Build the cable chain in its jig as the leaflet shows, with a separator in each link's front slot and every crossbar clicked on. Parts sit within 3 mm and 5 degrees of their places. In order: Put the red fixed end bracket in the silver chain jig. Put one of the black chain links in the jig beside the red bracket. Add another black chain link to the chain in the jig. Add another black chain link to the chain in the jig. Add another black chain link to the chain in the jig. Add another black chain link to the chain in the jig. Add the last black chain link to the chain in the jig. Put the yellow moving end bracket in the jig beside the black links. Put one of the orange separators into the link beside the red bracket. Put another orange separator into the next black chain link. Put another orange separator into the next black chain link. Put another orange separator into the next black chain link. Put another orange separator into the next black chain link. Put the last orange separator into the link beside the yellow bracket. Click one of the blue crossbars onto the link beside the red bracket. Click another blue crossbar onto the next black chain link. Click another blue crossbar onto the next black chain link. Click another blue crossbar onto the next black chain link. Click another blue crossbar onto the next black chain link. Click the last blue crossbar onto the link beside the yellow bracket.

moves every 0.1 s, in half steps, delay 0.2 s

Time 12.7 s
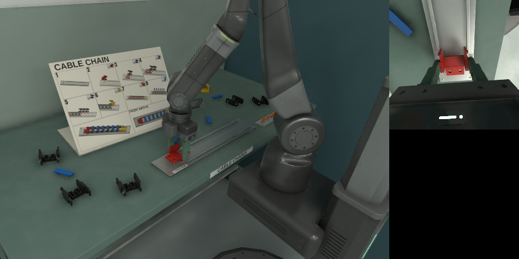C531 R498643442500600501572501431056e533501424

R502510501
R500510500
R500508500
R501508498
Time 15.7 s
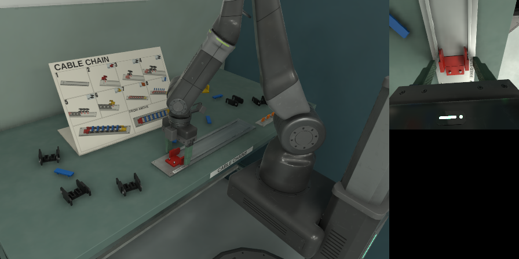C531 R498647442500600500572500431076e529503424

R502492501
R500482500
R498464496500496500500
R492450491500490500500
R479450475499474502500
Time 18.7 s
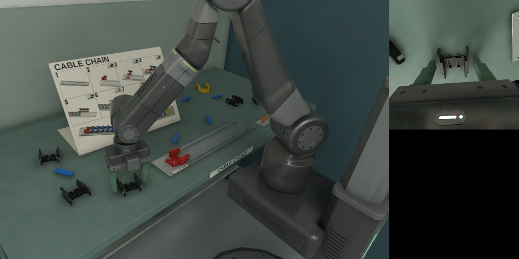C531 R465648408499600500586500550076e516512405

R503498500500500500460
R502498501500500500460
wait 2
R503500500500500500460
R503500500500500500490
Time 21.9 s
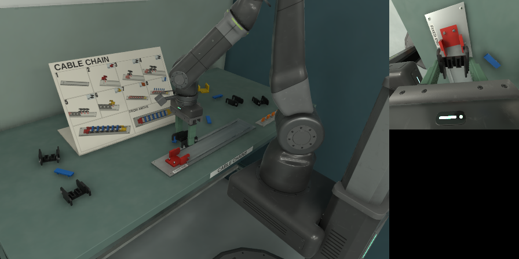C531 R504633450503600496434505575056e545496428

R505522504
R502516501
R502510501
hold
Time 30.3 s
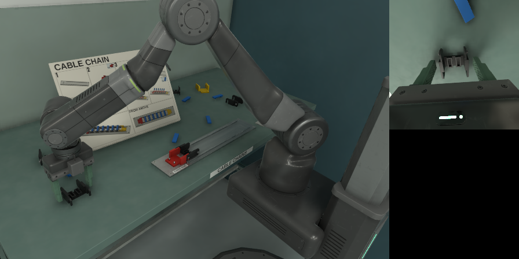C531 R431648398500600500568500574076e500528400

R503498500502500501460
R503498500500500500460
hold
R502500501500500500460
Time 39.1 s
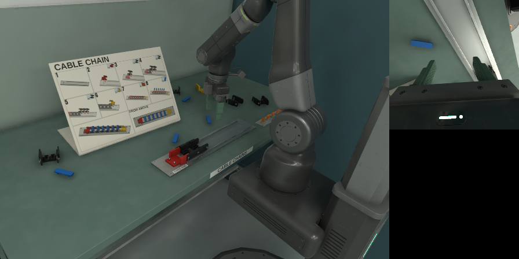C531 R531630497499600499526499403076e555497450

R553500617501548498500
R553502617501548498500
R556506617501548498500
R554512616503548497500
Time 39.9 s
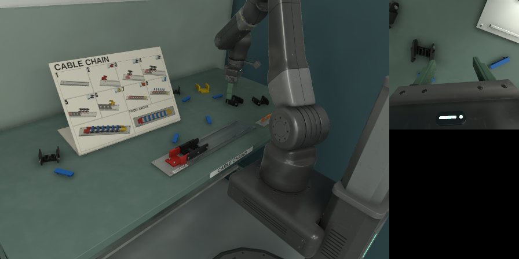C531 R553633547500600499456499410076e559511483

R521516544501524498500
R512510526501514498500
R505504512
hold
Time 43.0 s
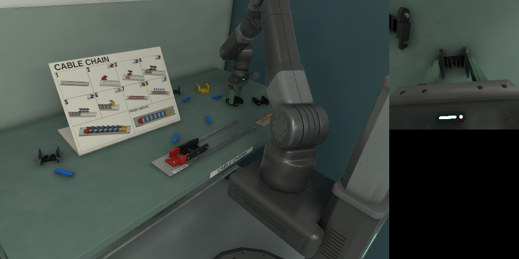C531 R559648560500600500435500424056e559522496

R500500497500500500500
hold
hold
hold
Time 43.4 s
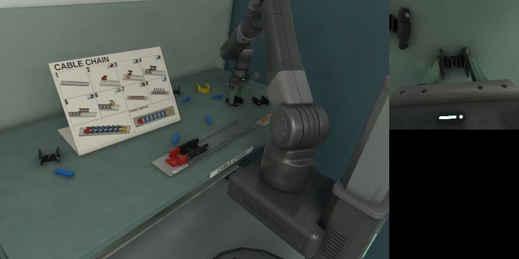C531 R559648560500600500435500424056e559522496

hold
R498490499
R500478497
R500460494500498500500
R496446486500494500500
R487438468500486500500
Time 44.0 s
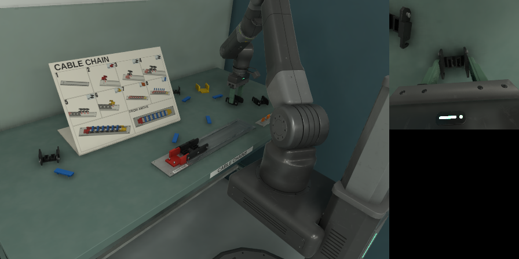C531 R559644560500600500436500423056e560520494

R477442447500478500500
R467452421500466500500
R460466401499456502500
R455482389497450500500
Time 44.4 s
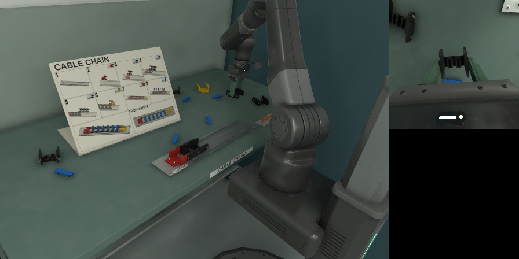C531 R555633552500600500445500416056e560510482

R451492384497448500500
R451496381497448500500
R452498379496448502500
R451500381496446502500
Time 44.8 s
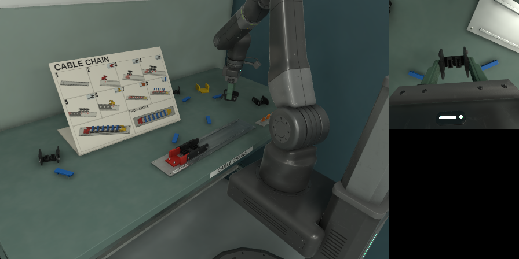C531 R546630528500600499480499402056e557502466

R451498381497446500500
R453498382497448500500
R453498382497448500500
R453500385497446500500
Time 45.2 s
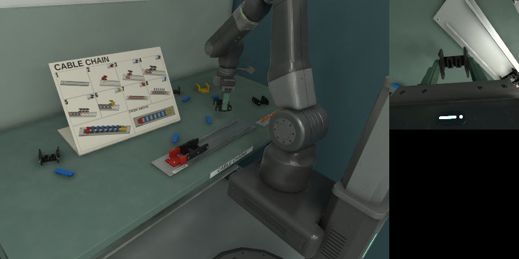C531 R536630503501600497519497402056e555497451

R455502389497448500500
R462506403497452500500
R467512421497458500500
R475522443497468500500
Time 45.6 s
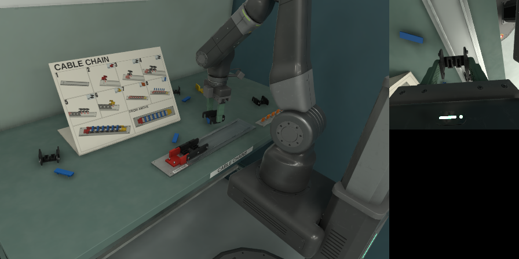C531 R526630479503600497555496417056e554494438

R482530462497478500500
R490528481
R498524493
R501516498500500500500
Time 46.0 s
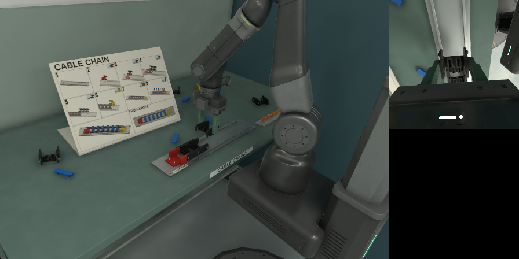C531 R522635468504600497572495430056e549496437

R500510500
hold
hold
hold
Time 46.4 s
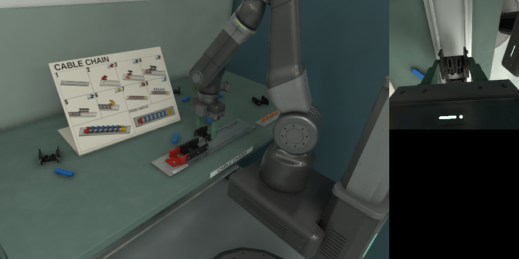C531 R521639467504600497572495431056e546497438

hold
hold
R503500503
hold
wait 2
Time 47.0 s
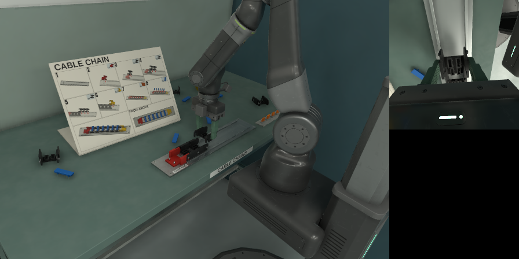C531 R522639468504600497572495430056e546497439

R501502498
R502506501
R503508500
R504506498
R504504495
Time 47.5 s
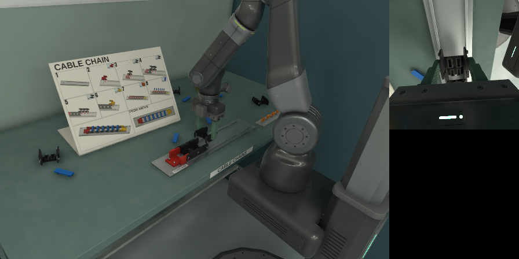C531 R522640468504600497572495431056e544498439

R503504497
R501504498
R500508500
R500510500
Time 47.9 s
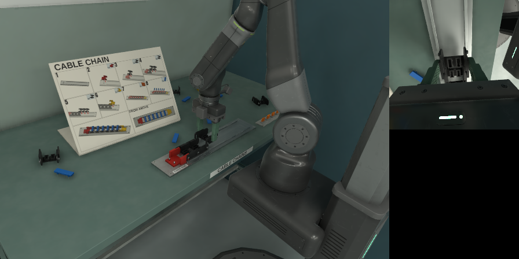C531 R522641467504600497572495431056e543498439

R502510501
R503510500
R501510498
R500510500
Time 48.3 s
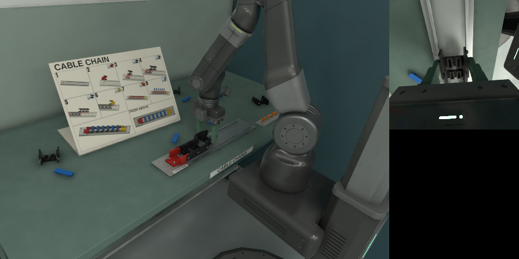C531 R522643467504600497572495431056e541499441

R500508500
R500506500
R499502502
R499502502
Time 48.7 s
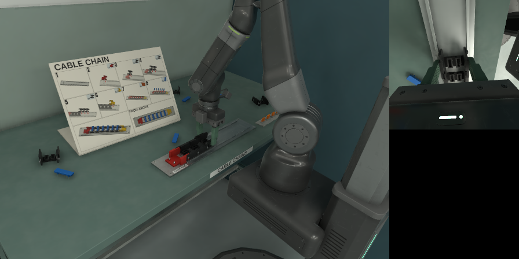C531 R522645467504600497572495431056e539500442

R502502501502500501500
R500504500503500505500
R501506498505500507500
R501508498506500505500
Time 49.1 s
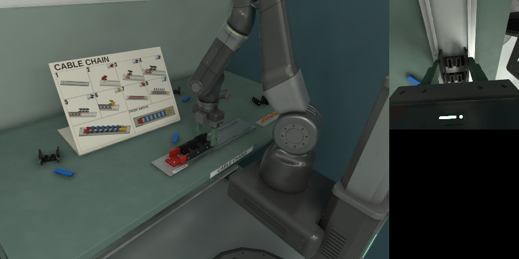C531 R522646468503600497572496431056e538501442

hold
R500500500498500499500
hold
hold
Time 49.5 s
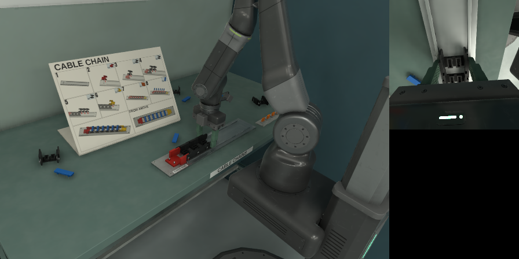C531 R522647467500600500572500431056e538501442

hold
hold
hold
R502500501500500500520
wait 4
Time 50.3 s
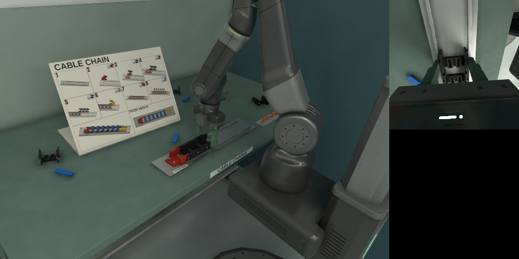C531 R522647467501600499572499431056e538501442

hold
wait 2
R501490498
R503478500
R505462504
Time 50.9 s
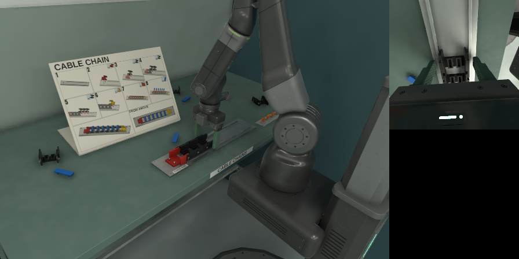C531 R522646468501600499572499431076e538500442

R508448509500498500500
R519444524500492500500
R532448543500486500500
R547460565500480500500
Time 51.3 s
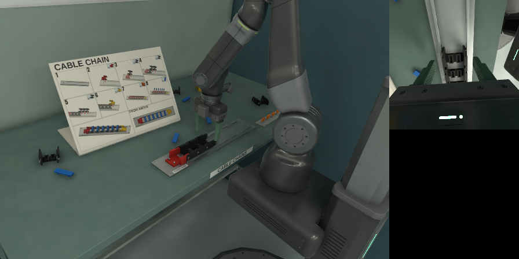C531 R524636470501600500574499432076e550495438

R560474581500474500500
R568490593500470500500
R571498599500468500500
R573500600501468498500
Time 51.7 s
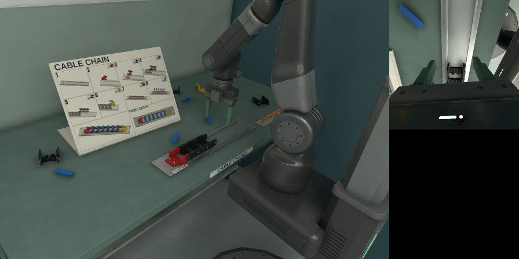C531 R535630486500600499585499447076e559494442

R573500600501468498500
R573502600501466498500
R574502601501466498500
R573502600503468500500
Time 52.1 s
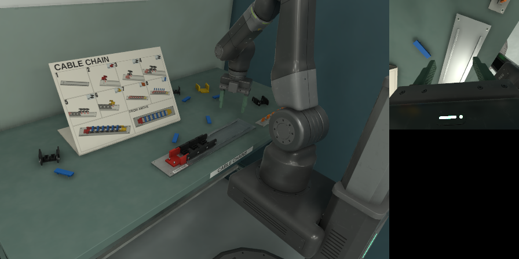C531 R550630508500600499595500468076e561497455

R573502600503468500500
R573502600501468498500
R573502600501468498500
R573506600501468498500
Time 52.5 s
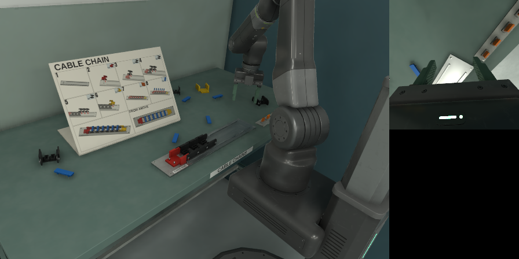C531 R568630532500600499600500495076e566502469

R571510599501468498500
R568520593501468498500
R563526587501468498500
R553526573500472500500
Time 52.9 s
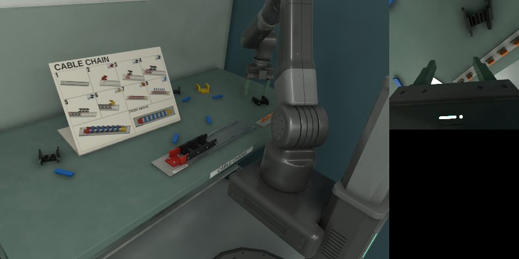C531 R581632551500600499599500516076e572510484

R543522557502478501500
R529514537503484500500
R517508520501490498500
R506502508
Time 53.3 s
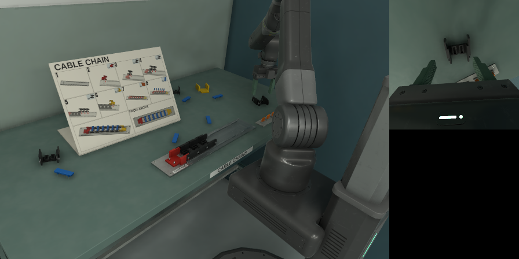C531 R590637564500600499595501532076e577519495

hold
hold
hold
hold
hold
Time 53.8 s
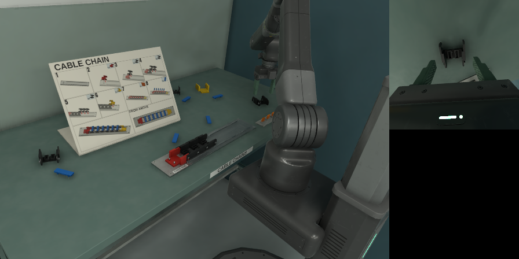C531 R591638565500600499594500534076e577520496

R498498496
hold
R498498496
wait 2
R498504499502498501500
R498510499502496501500
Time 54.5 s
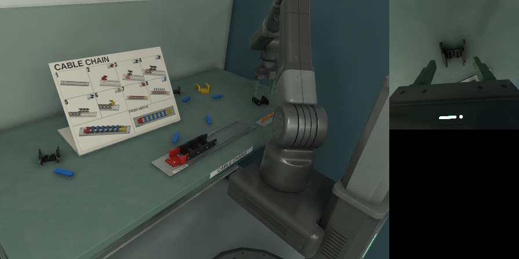C531 R591638565500600499594500534076e577520496

R500520500
R499526502501496498500
R498530499
R498530496
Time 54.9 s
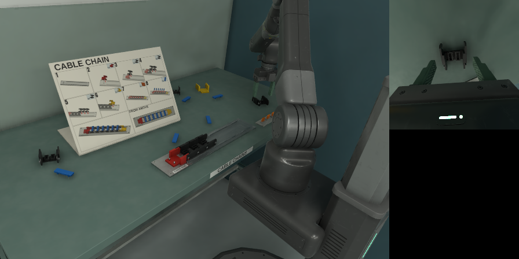C531 R590642566500600500593500536076e577522498

R500524497
R500516497
R500508497
hold
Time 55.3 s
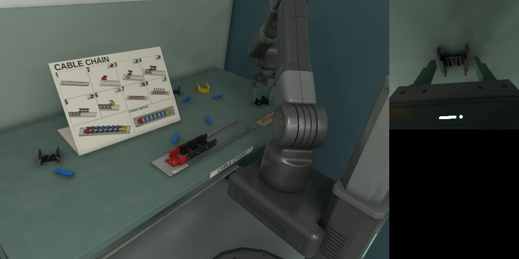C531 R590648566500600500593500537076e576524500

hold
R500498497500500500460
R500498497500500500460
R500498497500500500460
hold
R501498498502500501460
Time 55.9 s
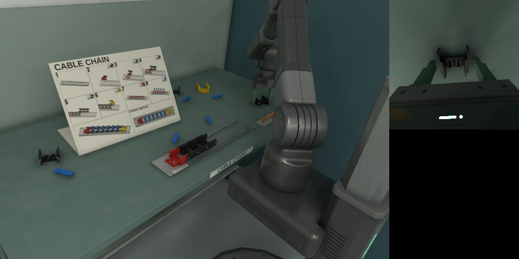C531 R590648566500600500593500537059e576524501

R501498498502500501490
R500498497500500500490
R498498499500500500490
hold
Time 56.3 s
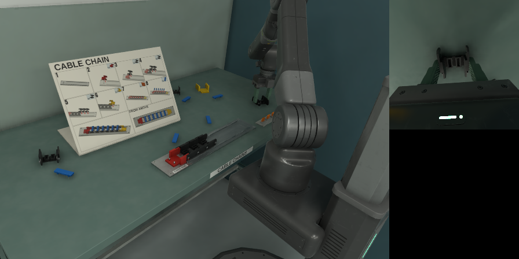C531 R590648566500600500593500537056e577524501

R500498497
hold
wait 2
R500488497
R500476497
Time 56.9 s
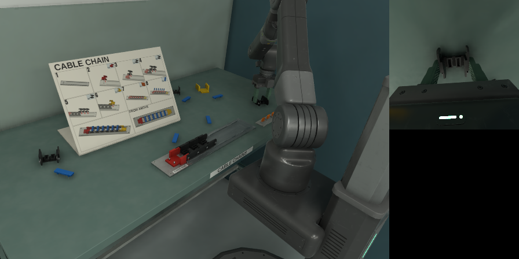C531 R590648566500600500593500537056e577524501

R497460495500498500500
R493446489500494500500
R482438472500486500500
R470442454500474500500
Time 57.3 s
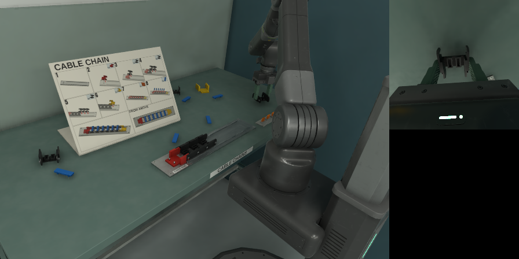C531 R590641565500600500592500539056e576520496

R454452433499460502500
R443466416499448502500
R435480404499442502500
R431490398497438500500
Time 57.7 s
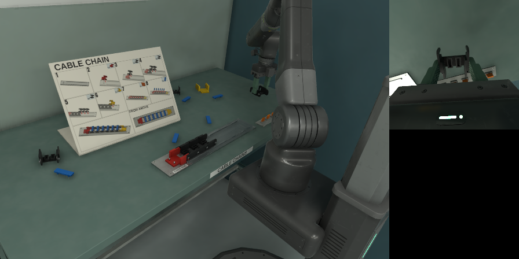C531 R581631552499600500578501563056e572510483

R431496398497438500500
R430498400499438502500
R431498398499438502500
R431498398497438500500
